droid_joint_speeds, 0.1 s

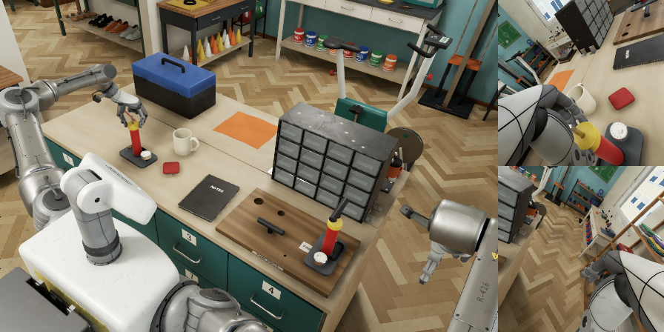R joints 50 125 -42 95 -72 65 -161, 462 -578 364, 0 0 -100, 93 -36 0, 104, tips 9 -10 133, 25 112 135, 7 113 135, -11 113 131. L joints 85 89 -90 73 136 -60 -54, 636 576 168, 0 1 -100, -71 70 0, 36, tips 14 -24 134, 25 -77 135, 6 -76 134, -11 -47 60. Torso joints 708. Base. Camera -200 -466 1026, 67 39 -64, 54 -84 6

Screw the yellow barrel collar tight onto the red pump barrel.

[0.01, 0.02, -0.02, 0.01, 0.01, -0.01, -0.01, 0.00, 0.000, 0.000, 0.000, 0.000, 0.000, 0.000, 0.000, 0.000, 0.000, 0.000, 0.000, 0.000, -0.12, -0.37, 0.30, -0.73, 0.08, -0.92, -1.02, 0.79, 0.000, 0.000, 0.000, 0.000, 0.000, 0.000, 0.000, 0.000, 0.000, 0.000, 0.000, 0.000, 0.000, 0.000, 0.000, 0.00]
